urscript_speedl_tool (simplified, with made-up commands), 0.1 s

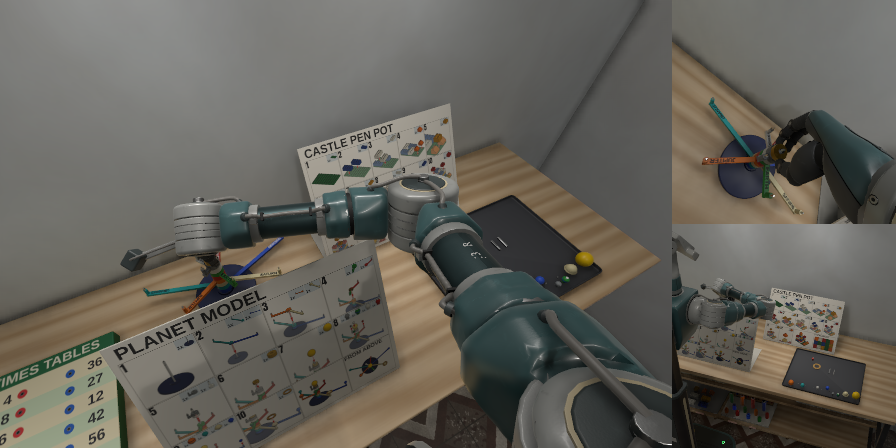R -261 559 377, 1 100 0, -51 0 86, 16, tips 11 32 123, 24 64 125, 6 61 124, -10 43 56, -22 42 51. Base. Head -24 50. Camera 703, 0 77 64, 100 0 0

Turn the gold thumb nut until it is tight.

speedl(in_tool([0.002, -0.002, -0.005, 0.00, 0.00, -0.09]), a=5)
rq_move(211)
set_thumb([-0.021, -0.052, 0.011])
set_index([0.006, 0.030, 0.005])
set_middle([0.000, 0.025, 0.005])
set_ring([0.000, 0.000, 0.000])
set_little([0.000, 0.000, 0.000])
set_base([0.000, 0.000, 0.00])
set_head([0.00, 0.00])
